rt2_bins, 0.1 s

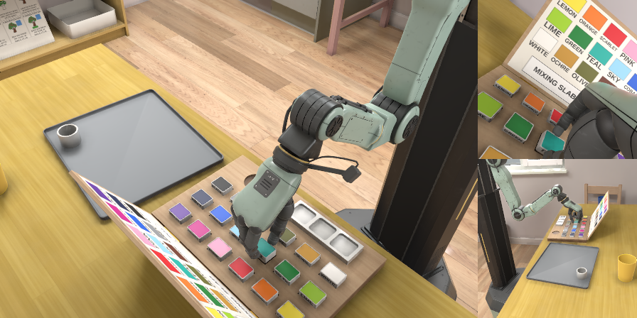R 578 148 918, 0 0 -100, 98 19 0, 13, tips 20 34 149, 21 78 150, 8 53 78, -14 50 69. Base. Camera 865 564 1607, -36 -64 -68, -87 49 0

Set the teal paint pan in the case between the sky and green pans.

0 128 128 126 128 128 128 255 128 128 128 128 128 128 128 128 128 128 128 128 128 128 128
